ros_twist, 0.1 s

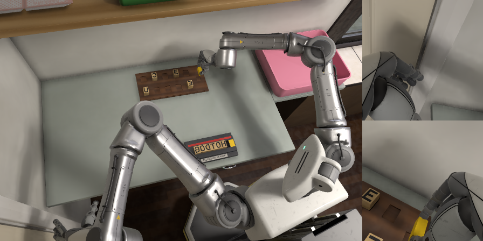R 714 -16 83, 3 18 -98, 98 -20 0, 14, tips 15 29 134, 16 71 135, 7 48 67, -11 47 60. L 268 654 236, 74 4 -67, 13 -99 8, 104, tips 9 10 133, 25 -112 135, 6 -113 135, -11 -113 131. Base. Camera 69 463 1137, 37 -24 -90, -41 -91 7

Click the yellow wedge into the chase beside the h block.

right_twist: {linear: {x: -0.091, y: 0.013, z: 0.034}, angular: {x: 0.00, y: 0.00, z: 0.00}}
right_gripper: {position: 0.000}
right_thumb: {thumb_x: 0.000, thumb_y: -0.001, thumb_z: -0.009}
right_index: {index_x: 0.000, index_y: 0.000, index_z: 0.000}
right_middle: {middle_x: 0.000, middle_y: 0.000, middle_z: 0.000}
right_ring: {ring_x: 0.000, ring_y: 0.000, ring_z: 0.000}
left_twist: {linear: {x: 0.000, y: 0.000, z: 0.000}, angular: {x: 0.00, y: 0.00, z: 0.00}}
left_gripper: {position: 0.104}
left_thumb: {thumb_x: 0.000, thumb_y: 0.000, thumb_z: 0.000}
left_index: {index_x: 0.000, index_y: 0.000, index_z: 0.000}
left_middle: {middle_x: 0.000, middle_y: 0.000, middle_z: 0.000}
left_ring: {ring_x: 0.000, ring_y: 0.000, ring_z: 0.000}
cmd_vel: {linear: {x: 0.000, y: 0.000}, angular: {z: 0.00}}
